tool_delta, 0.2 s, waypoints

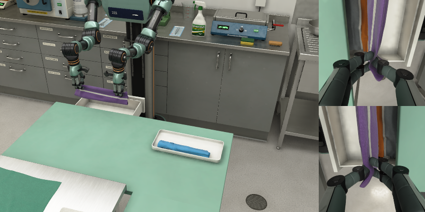R -432 952 1646, 11 99 5, -30 8 -95, 0, tips 0 -11 145, 12 2 147, -12 3 146. L -203 952 1574, 0 100 9, 30 -8 95, 0, tips 0 7 145, 12 -4 146, -12 -3 146. Base. Camera 1884, 1 55 84, 100 -1 0

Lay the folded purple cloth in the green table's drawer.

R501483515505503500500t500525486i500479488m500481490 L497515514495500500500t500474484i500520489m500519489 B500500500
